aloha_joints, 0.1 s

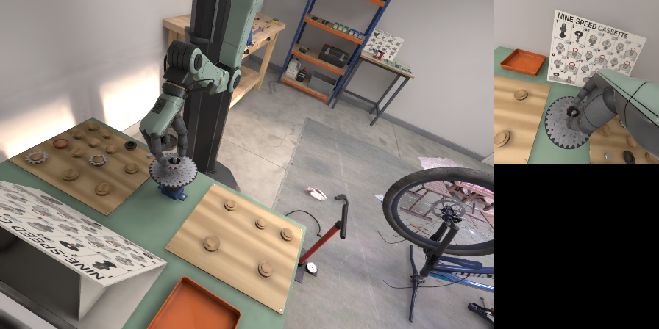R joints 48 2 121 6 -87 25, 443 -319 165, 24 22 -94, 43 -90 -10, 21, tips 20 27 149, 20 82 150, 8 52 85, -13 49 76. Torso joints 754. Base. Camera 900 -448 637, -56 48 -68, 43 87 26
[0.845, 0.027, 2.109, 0.099, -1.526, 0.429, 0.18, 0.020, 0.027, 0.149, 0.020, 0.082, 0.150, 0.008, 0.052, 0.085, -0.013, 0.049, 0.076, 0.754, 0.000, 0.000, 0.000]

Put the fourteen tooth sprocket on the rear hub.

[0.847, 0.023, 2.104, 0.101, -1.517, 0.427, 0.05, 0.020, 0.030, 0.149, 0.021, 0.079, 0.150, 0.008, 0.052, 0.085, -0.013, 0.049, 0.076, 0.755, 0.000, 0.000, 0.000]
